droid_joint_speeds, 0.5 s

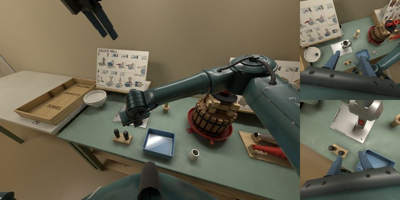R joints 100 7 -105 107 -111 69 80, 419 76 177, 39 18 -90, 43 -90 1, 50. L joints 118 37 -73 82 -74 96 8, 502 136 522, 35 -35 -87, -71 -70 0, 60. Torso joints 363. Base. Head 0 40. Camera 115 0 562, 77 0 -64, 0 -100 0

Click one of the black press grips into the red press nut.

[-0.23, -0.23, -0.13, -0.21, -0.28, -0.19, -0.08, 0.54, 0.00, 0.00, 0.00, 0.01, 0.00, 0.00, 0.00, 0.45, 0.002, 0.000, 0.000, 0.000, 0.00, 0.00]
